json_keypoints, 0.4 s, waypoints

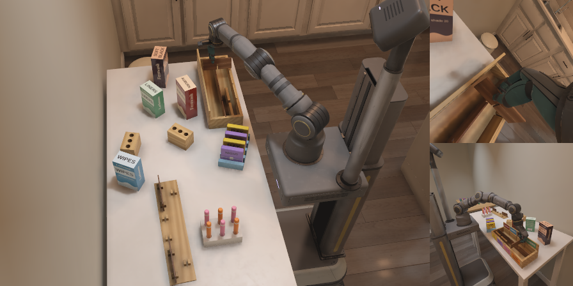R 318 -538 109, -3 26 -97, 6 -96 -26, 0, tips 14 34 104, 17 44 105, 6 44 105. Base. Camera 542 996 1373, -10 -64 -76, -99 15 1
{"arm": {"points": [321.3, -568.5, 225.1, 317.3, -527.9, 111.8, 318.4, -547.2, 106.6], "thumb": [14.0, 34.0, 103.9], "index": [17.4, 44.3, 104.7], "middle": [5.9, 44.2, 105.0]}, "base": [0.0, 0.0, 0.000]}

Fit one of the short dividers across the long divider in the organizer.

{"arm": {"points": [331.8, -567.6, 221.2, 327.4, -527.4, 107.8, 328.7, -546.6, 102.6], "thumb": [17.9, 64.0, 86.9], "index": [16.2, 24.4, 93.8], "middle": [4.2, 32.6, 98.8]}, "base": [0.2, -0.4, -0.001]}
